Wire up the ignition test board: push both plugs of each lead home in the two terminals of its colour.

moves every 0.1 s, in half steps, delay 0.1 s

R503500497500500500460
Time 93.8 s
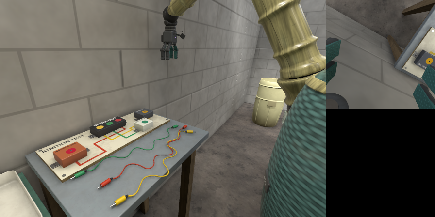C521 R512517501500600500458500409112e566435393

R503504485500496497460
R502510466501490492460
R502522441503480485460
R500534418503472476467
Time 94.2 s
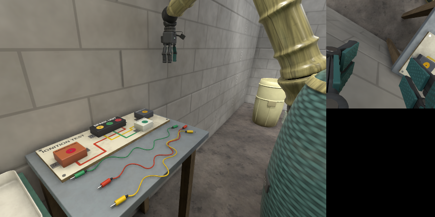C521 R512519496504600500463502407066e565435390

R501544404504466470500e449516428
R502554395504460468500e444522416
R504564391502458466500e455520423
R504568391504458465500e476512444
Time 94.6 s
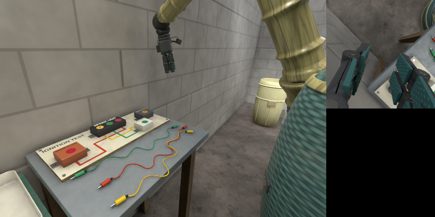C521 R512529476524597508490510401043e559436373

R503572397504458465500e499500477
R503576400502460466500e511494506
R501578404502460466500e499500514
R501582404502460466500e488506526
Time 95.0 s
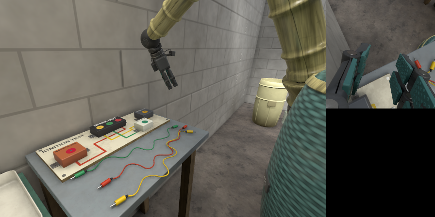C521 R512545453544587521524511404043e560434363

R501586409502460469500e475514532
R505592417502460469500e465522548
R508590430501466473500e451532545
R508582448501476480500e444538530
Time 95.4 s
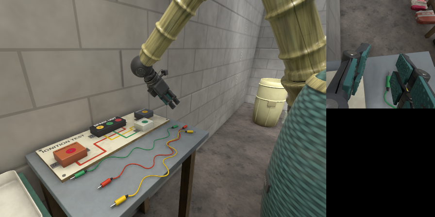C521 R513564434555574539554504416043e558435367

R508568467501486489500e450534537
R508552482e463528543
R508532493e474520531
R506514498
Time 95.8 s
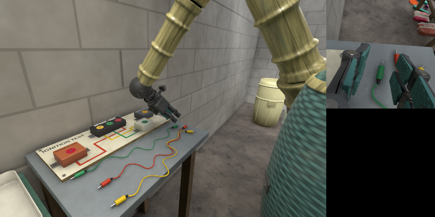C521 R514578429557569545561500421043e551440372

hold
hold
hold
hold
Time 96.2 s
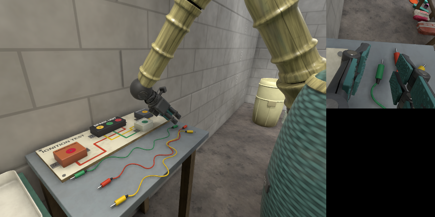C521 R514578428557570544561500421043e550441373

hold
R503500497
hold
hold
R502500499500500500482
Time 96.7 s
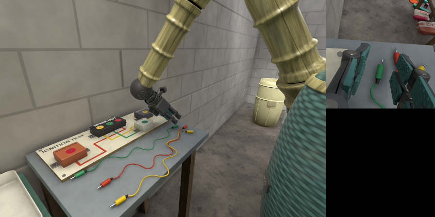C521 R514578428557570544561500421043e550441373

R503504500
R504508499
R504512499500502500500
R504512499
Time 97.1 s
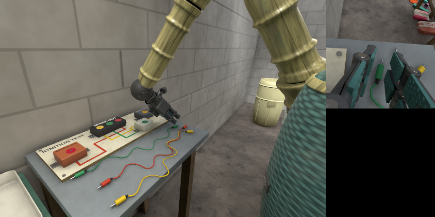C521 R515579428557570544561500421025e550441373

R504512499
R506512498
R506512498500502500500
R506512500
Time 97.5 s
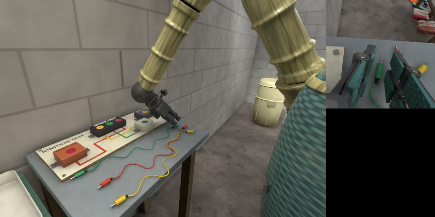C521 R516582428557570543560500420025e548442374

R506512500
R504510499
R504510499
R504512499
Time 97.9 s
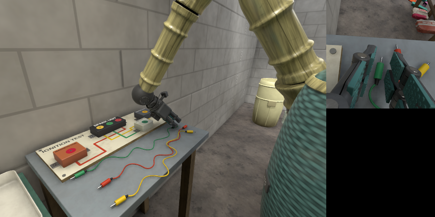C521 R516584428558570543560500420025e547443374

R506512500
R506512500
R504512499
R504512499
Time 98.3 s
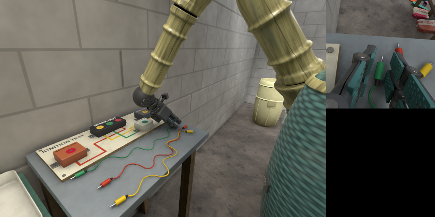C521 R517586429558570543560500420025e546444374

R502502499
hold
hold
hold
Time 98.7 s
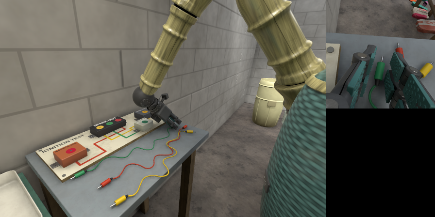C521 R517586429558570543560500420025e545444374

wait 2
R502502499500500500490
R502502499500500500490
R502502499500500500478
hold
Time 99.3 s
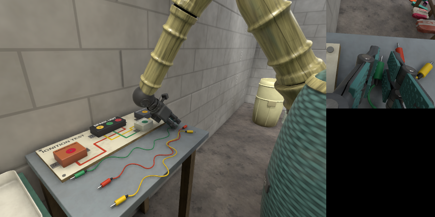C521 R517586429558570543560500420014e545444374

hold
hold
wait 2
Re490510522
Re498508549
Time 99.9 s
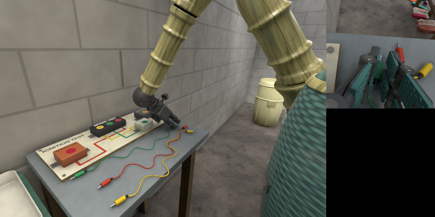C521 R517586429558569543560500420012e545444374

Re505508573
Re508510580
Re508512583
Re508516583
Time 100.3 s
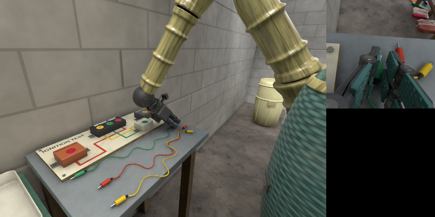C521 R517586429558570543560500420012e549444386

Re507520581
Re508522580
Re507526581
R502500499e507530581
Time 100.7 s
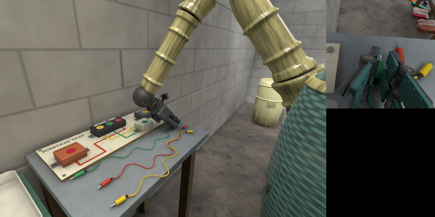C521 R517586428558570543560500420012e553445402

Re507532579
Re507536579
Re506540577
Re506542574
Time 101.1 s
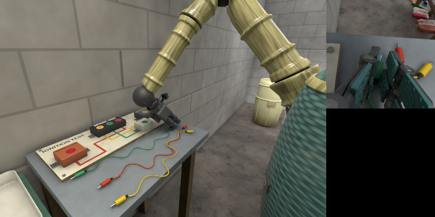C521 R517586428558569543560500420012e558450419

Re506544571
Re506548571
Re503550568
Re504554566
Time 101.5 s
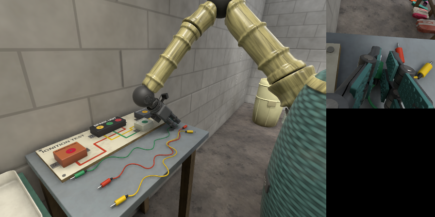C521 R517586428558570543560500420012e562457434

Re504556563
Re503558561
Re503558558
Re502560554
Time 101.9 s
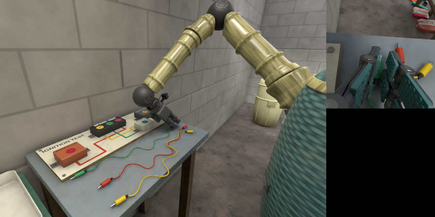C521 R517586428558569543560500420012e565467448

Re500562552
R500490500501500502500e502538533
R499470498501502504500e508498503
R496450495499508511500e523476493
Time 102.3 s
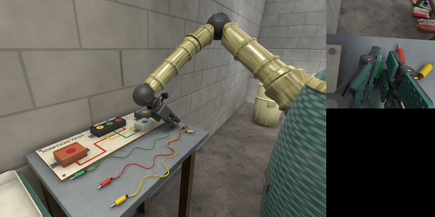C521 R517585429557570543559500420012e568476458

R489436496501516526500e544472502
R482436497502524536500e558474508
R476438497500528543500e562478510
R472444492501530547500e560484512
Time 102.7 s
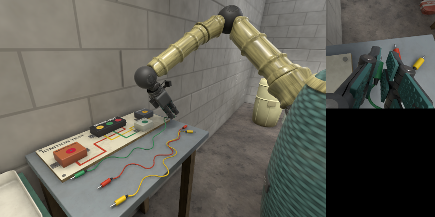C521 R513572428547581536547512412012e579469458

R471454491502532548500e553490512
R469464492499532548500
R468470491499530548500
R468474488501530550500
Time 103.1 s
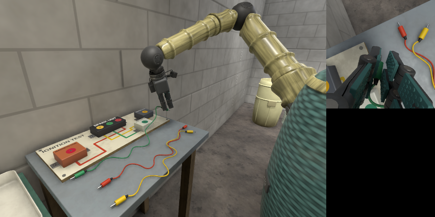C521 R506562427524593527518523404012e594466461

R470480486501530550500e533500508
R470484486499532548500e526504509
R468492488499532548500e521502506
R468496485501530550500e514498501
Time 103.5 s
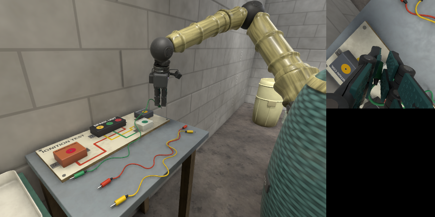C521 R499558424495597525486525404012e604464462

R470500484502530548500e506496498
R471506485501530550500e498494494
R471514485501530550500e486496493
R474518485499528545500e474498494
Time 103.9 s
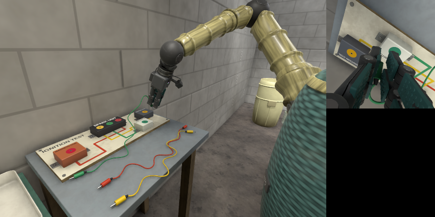C521 R492558421468590530457515411012e609463461

R478522487501524538500e466502495
R482524492502518530500e461506497
R487528498500512518500
R493522498501506510500
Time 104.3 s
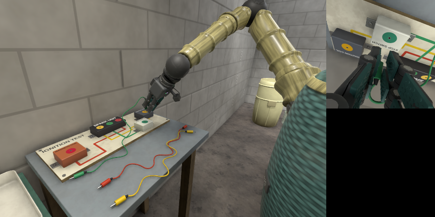C521 R487562419452579538441502420012e605462460

R499514498501502504500
R500504497
R502500499
hold
R500506497
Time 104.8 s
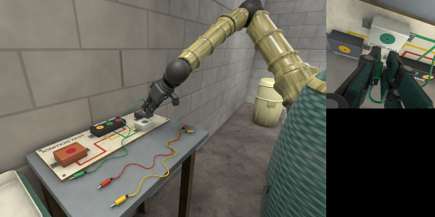C521 R487565419450578539439500421012e602463460

R499520496498500501500
R496530495496500501500
R496532495
R499528496
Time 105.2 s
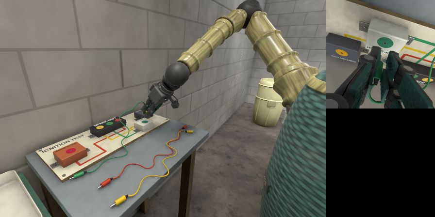C521 R486568419450578538439499421012e600464461

R500522497
R502516499
R502514499
R502512499
